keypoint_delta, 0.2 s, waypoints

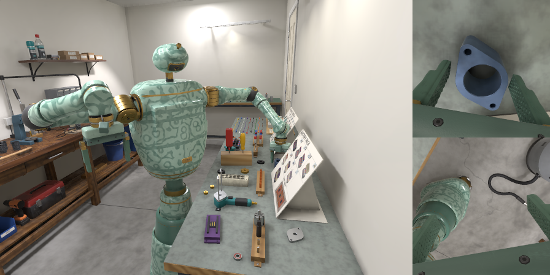R -319 288 709, 0 100 0, -78 0 -63, 110. L 411 580 1328, 0 100 -1, 85 0 -52, 74. Base. Camera 613, -1 29 96, 100 4 0

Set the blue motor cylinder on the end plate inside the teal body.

R500500500 L500499500466501521534501479 B500500500
